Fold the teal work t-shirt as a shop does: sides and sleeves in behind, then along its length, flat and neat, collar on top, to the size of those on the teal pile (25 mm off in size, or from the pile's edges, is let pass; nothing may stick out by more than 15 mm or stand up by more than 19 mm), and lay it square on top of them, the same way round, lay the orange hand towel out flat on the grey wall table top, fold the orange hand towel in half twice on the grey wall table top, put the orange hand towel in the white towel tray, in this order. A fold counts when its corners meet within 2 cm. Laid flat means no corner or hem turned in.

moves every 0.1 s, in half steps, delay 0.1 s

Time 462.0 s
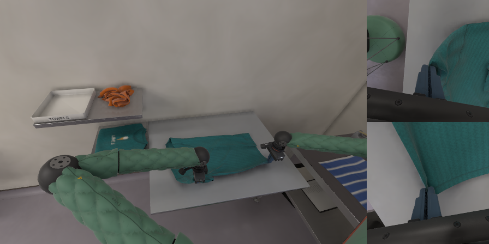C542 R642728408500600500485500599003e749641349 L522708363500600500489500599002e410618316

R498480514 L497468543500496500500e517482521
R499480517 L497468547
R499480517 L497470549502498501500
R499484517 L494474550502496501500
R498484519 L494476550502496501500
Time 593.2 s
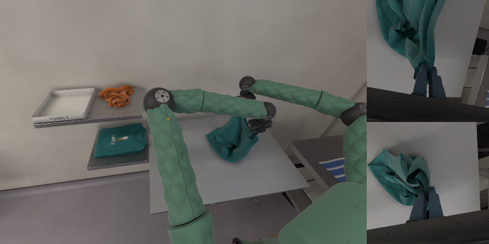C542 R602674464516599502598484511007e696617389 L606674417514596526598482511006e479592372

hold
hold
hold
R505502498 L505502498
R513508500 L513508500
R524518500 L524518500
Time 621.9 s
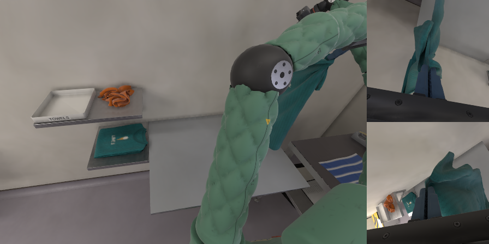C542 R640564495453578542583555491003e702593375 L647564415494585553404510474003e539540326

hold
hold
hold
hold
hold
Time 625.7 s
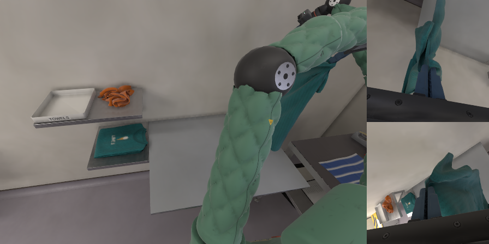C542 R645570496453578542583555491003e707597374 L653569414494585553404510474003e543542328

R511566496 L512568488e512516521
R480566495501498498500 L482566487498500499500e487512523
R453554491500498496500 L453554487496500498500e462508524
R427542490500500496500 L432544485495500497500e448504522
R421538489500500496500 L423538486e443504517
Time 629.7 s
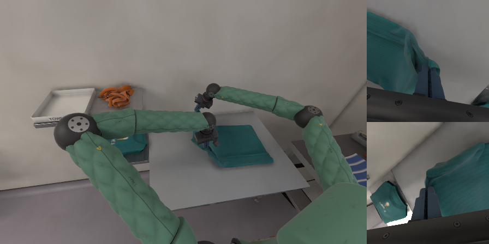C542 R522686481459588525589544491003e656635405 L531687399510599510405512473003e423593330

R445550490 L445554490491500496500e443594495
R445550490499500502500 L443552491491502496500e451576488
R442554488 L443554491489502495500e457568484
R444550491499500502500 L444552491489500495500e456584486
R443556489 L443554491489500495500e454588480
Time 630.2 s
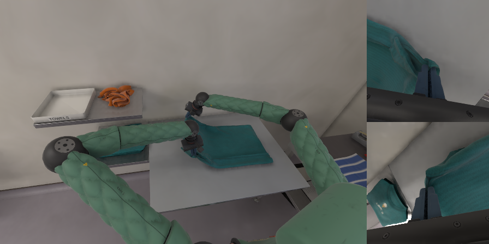C542 R506701479458588524589545490003e642643407 L516702397515599501405514472003e409613325

R443554491499498502500 L441556490489500495500e462570478
R443552491497498501500 L444552491490502493500e475552482
R445552490 L445552490488502492500e476548480
R443550489499500502500 L446554488486502493500e477552483
R443552489499500502500 L443554489487500494500e474566479
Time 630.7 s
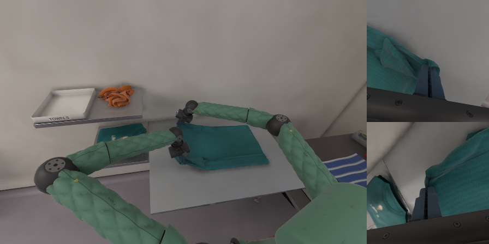C542 R490716477457588521588546490003e627652407 L500717395521597490406518472003e400628317

R443550491499500502500 L443552489491500496500e477566478
R441554490 L441554490e479554475
R443550491 L443552489e487538481
R451544490 L451546490e490528484
R460538492 L460538492e493522488
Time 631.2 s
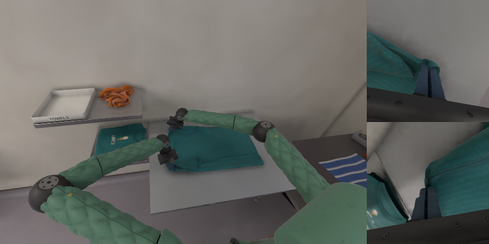C542 R475730475457588520588546490003e610661404 L485732393523596485406519471003e394640308

R472526493 L469528494e497516496
R481516493 L479518497
R491504496 L490508498
R497500496 L499500497
hold
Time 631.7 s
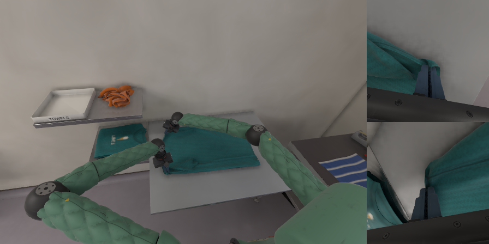C542 R470735475456588521588546490003e604664403 L480737392523596486406518471003e393642306

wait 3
R503496499 L504496500
R506496501 L506496501
L506496501
R507494499
R504494497
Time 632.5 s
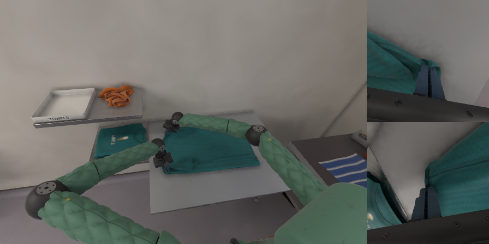C542 R470735475456588521588546490003e605664403 L480736392523596486406518471003e393642306

hold
hold
L503498499
hold
hold
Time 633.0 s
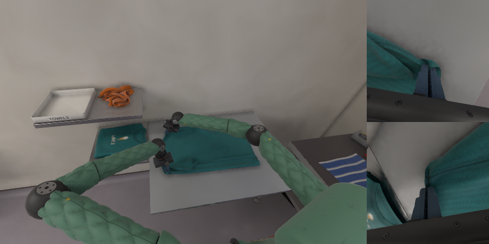C542 R470735475456588521588546490003e605664403 L480737393523596486406518471003e393642306

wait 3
R502496496500500500510 L501496498500500500510
R502496496500500500504 L501496498500500500504
R501496498500498500507 L501498498500500500506
R501498498
hold
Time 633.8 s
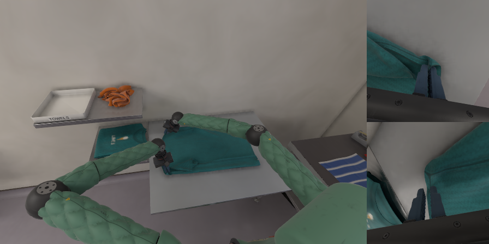C542 R470735475456588520588546490003e604665403 L480737393523596486406518471006e393642306

hold
hold
hold
hold
hold
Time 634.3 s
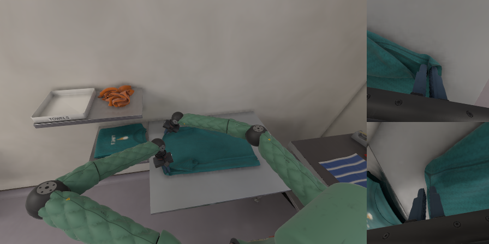C542 R470735475456588520588546491009e604665403 L480737393523596486406518471007e393642306

R504496497502502501507 L501498498500500500509
R502496496
R501496498500500500506 L501498498500500500514
R499498497 L500498496
L499498497500500500503e500516504
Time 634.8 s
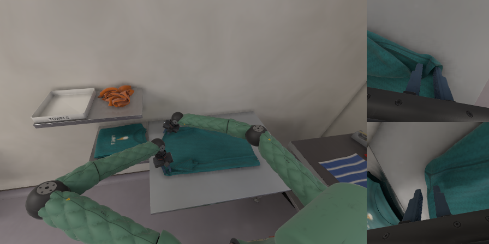C542 R470736475456588521588546490022e604665403 L480737392523596485406518471021e393642306

L501498498
hold
hold
R503496499500500500503
hold
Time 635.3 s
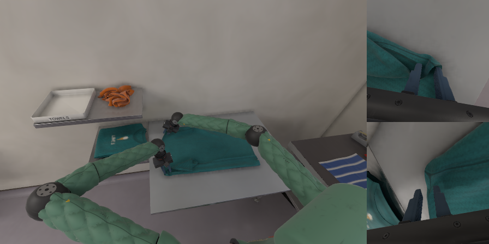C542 R470736475456588521588546490024e604665403 L480737392523596485406519471024e393644306

hold
R502496496
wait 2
R493492497502500501503 L491494496500500500503
R482486496502500501509 L481490493500500500510
R480470495500500500500 L481472493
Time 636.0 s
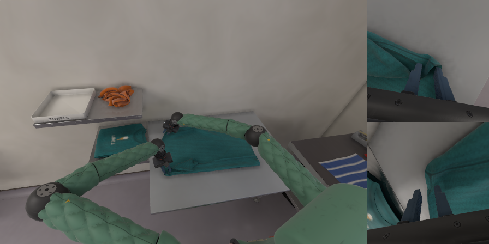C542 R468736475456587521588546491026e602665402 L478737392523596485406519471029e392644303

R488452497500500500506 L486452496500500500506
R501432498 L501432498
R515420501501500498503 L511422501502502501500e502480501
R539426503501496494500 L520428505506506501500e507476512
R560438504501492489500 L526442510508508502504
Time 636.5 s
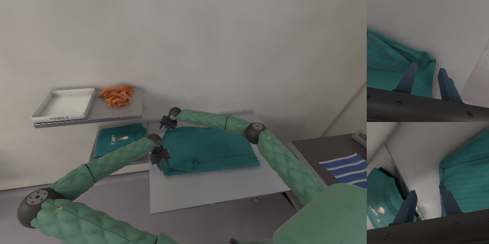C542 R468721475457588521589545491043e604656403 L477722392523596486406519473040e391640300

R574454506501494489500 L529456514508506502500
R576458507500494491500 L528460515509506500500
R581460507499494493500 L531464515507506499500
R581460507499496493504 L532464513506504501500
R582462508501496494500 L533464514504504500500
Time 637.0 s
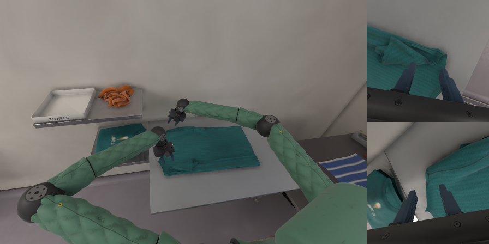C542 R487710477464591519593538496043e621647406 L484712396522597492404520480044e393636304

R582466505501496494500 L531466515504504500503
R582464508501496494500e547484504 L531470515504504500500e516482532
R581466507500496496500e543486503 L531468515504504500504
R581464507500496496500 L531468515504504500500
R584464509500498496500 L533468515504504500500
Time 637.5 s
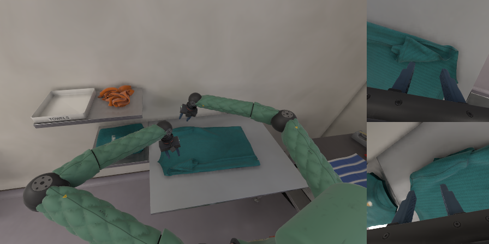C542 R508701480467593519594533500047e639640407 L492704400522597495404521484048e396631310

R581466507498498495500 L532468513504504500500
R579466506499496493503 L532470513504504500500
R571468505 L527472513504502500500
R558476503500498496500 L522476510504502500500
R545482503 L517480506
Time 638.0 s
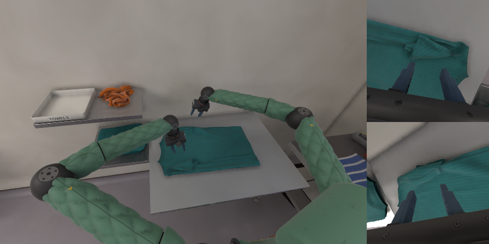C542 R527694482471594518596529502050e653636406 L499697404522598498403522487048e399628315

R530484501 L514486504
R518490500
hold
hold
hold
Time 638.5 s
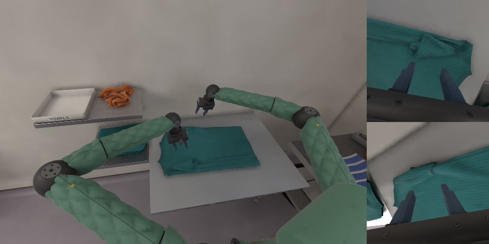C542 R533692482472594517596528502050e656635405 L501695405522598499403522488048e400627317

hold
hold
L504496497
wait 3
R512496493500502500500 L504498495502506501500
R524498487498508499500 L504500495504510502500e507496512
R538498480496514498500 L507504494503516504500
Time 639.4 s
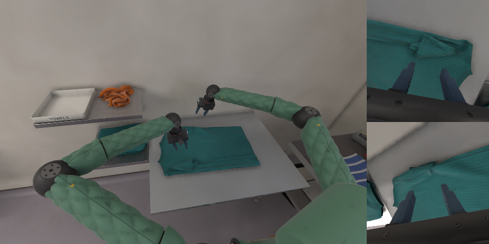C542 R535692481473595518596528500050e658634405 L501696405522598499403521492048e400627317

R548498474494518499500 L507506494503522504500
R558500466492522498500 L510508494505528504500
R565504460490526498500e539492492 L511510492505532503500
R567504456488530497500 L511514490506536505500
R570504456488530497500 L509514491506536505500
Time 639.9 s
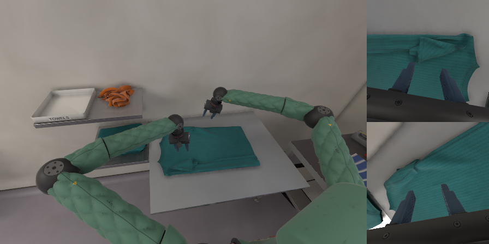C542 R549693473478596516594525477050e672630402 L503699403518598498403518518048e401627319

R567508456488528497500 L509514491506536505500
R567510456488530497500 L511514492505536504500
R563510455490530498500 L511516492505534504500e511502523
R562510454490528498500 L510516494506534505500
R560512453488528497500 L510516494506536505500
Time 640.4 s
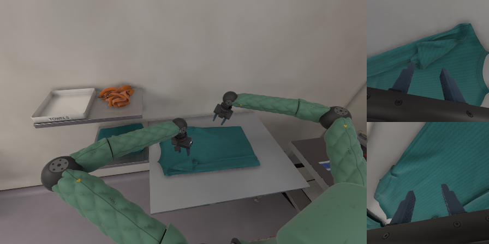C542 R566696461484598512585520451050e687628396 L505703402513599498414512549048e403628322

R557512454488528497500 L511518492506536505500
R557514454491530496500 L511518492505534504500
R559514450491530496500 L511518492505536504500
R555518449493530497500e535502483 L512520493505536504500e514504527
R554520450493530497500e535502483 L512520493503534504500
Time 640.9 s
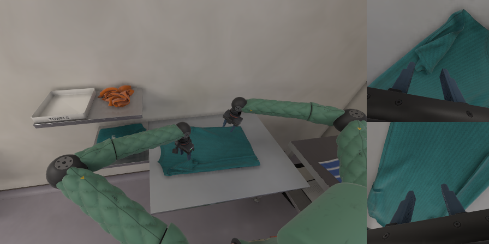C542 R580701449490599507569513429050e700628391 L508709400509600499434506575048e404630325

R554524450495530497500e535506483 L511520490503536504500
R553528448495530497500 L511522490503536504500
R551534449495530496500 L512522493503534504500
R551536449494532495500 L512524493503534504500
R550540446493532497500 L512526493503536504500
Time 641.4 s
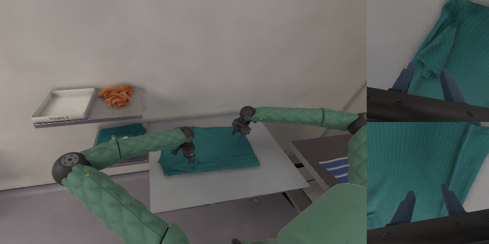C542 R593709436495600505547507412050e711629385 L510716399505600499461503592048e406632329

R550542446495532497500 L512526493503536504500e516508527
R546542444495530496500 L512526493502536505500
R544544445495528496500 L512526493502534505500
R537540454495526497500e520518490 L511524492501530503500
R532534460495524497500e515514492 L510520494502526501500
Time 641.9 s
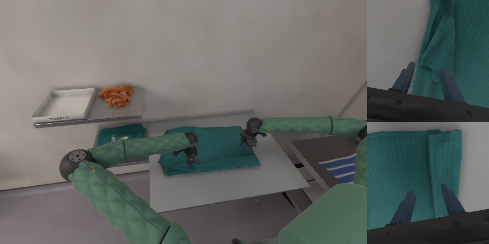C542 R605721422498600501521502402050e721633379 L513723397502600499492501600048e408634334

R521522470496516498500 L506514496502518501500
R516518476498512499500 L504510495501514503500
R509508486
hold
R501498498 L501498498
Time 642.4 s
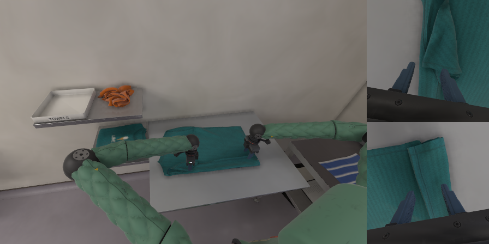C542 R608725418499600500512500401050e723634377 L514726397501600500502500600048e409635335

hold
hold
R501496498
R499496497
L499498497
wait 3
R500504500 L500502500
